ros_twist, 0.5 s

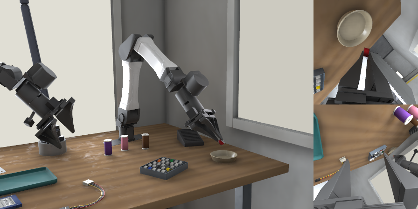R 217 -55 106, 40 57 -72, -41 81 42, 75. L 503 350 79, 67 4 -74, 68 35 64, 11. Camera 1187 -531 376, -74 66 -16, 67 74 -2

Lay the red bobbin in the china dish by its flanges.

right_twist: {linear: {x: 0.000, y: 0.000, z: 0.000}, angular: {x: 0.00, y: 0.00, z: 0.00}}
right_gripper: {position: 0.075}
left_twist: {linear: {x: -0.013, y: 0.023, z: -0.051}, angular: {x: 0.07, y: 0.01, z: 0.04}}
left_gripper: {position: 0.009}
